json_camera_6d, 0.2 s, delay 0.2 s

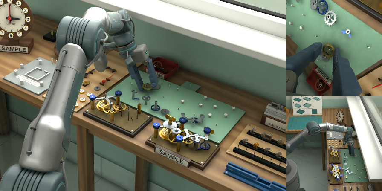R -2 -34 1687, 33 83 45, -91 15 39, 36. Base. Camera 934, 5 -82 -56
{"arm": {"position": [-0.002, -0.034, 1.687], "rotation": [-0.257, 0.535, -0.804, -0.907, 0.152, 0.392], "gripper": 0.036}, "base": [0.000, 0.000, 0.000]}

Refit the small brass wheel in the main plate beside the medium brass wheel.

{"arm": {"position": [-0.001, -0.034, 1.686], "rotation": [-0.257, 0.536, -0.804, -0.907, 0.153, 0.392], "gripper": 0.016}, "base": [0.000, 0.000, 0.000]}
